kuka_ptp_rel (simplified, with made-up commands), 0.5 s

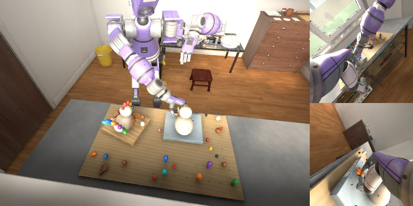R joints 133 -10 -142 55 -150 -15 -120, 649 183 42, 47 17 -87, -3 98 18, 6, tips 17 31 106, 18 59 108, 7 44 67, -10 41 60. L joints 116 83 -55 136 94 -77 27, 398 229 228, 0 0 -100, -88 48 0, 26, tips 17 -18 106, 16 -75 108, 6 -43 74, -10 -40 66. Torso joints 341. Base. Camera 1204 -1 728, -69 5 -72, 7 100 0

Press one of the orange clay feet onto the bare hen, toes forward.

R: PTP_REL {A1 -3.61, A2 1.68, A3 3.87, A4 -2.97, A5 -4.01, A6 -2.26, A7 3.15}
R: GRIP(2.7)
L: PTP_REL {A1 -0.15, A2 0.10, A3 -0.11, A4 0.06, A5 -0.11, A6 0.18, A7 -0.03}
L: GRIP(26.3)
SET_torso({t1 1.0})
